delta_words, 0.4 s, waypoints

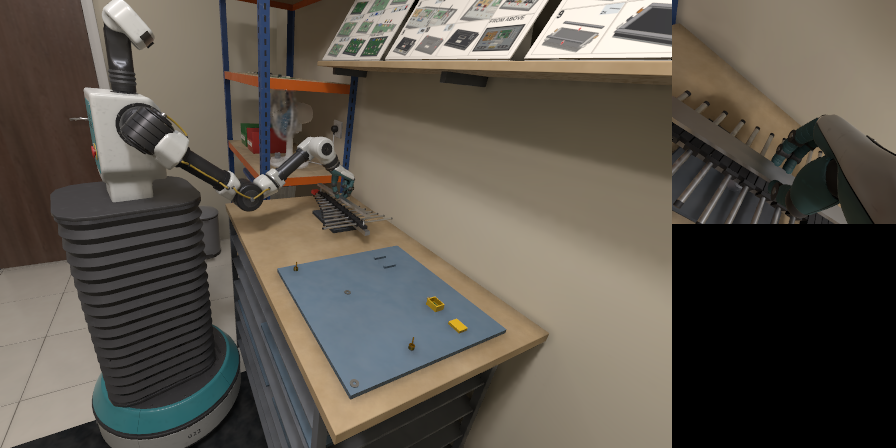R 57 421 1178, 3 100 -1, 87 -2 50, 14, tips 15 31 124, 24 60 125, 6 60 125, -10 43 56, -22 41 51. Base. Camera 542, 4 42 91, 100 -9 0

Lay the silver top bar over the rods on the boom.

R left 1 up 1 away 2 cw 2 tipleft 1 close 14t501520493i498492497m500490495r500499500l500500500 B500500500
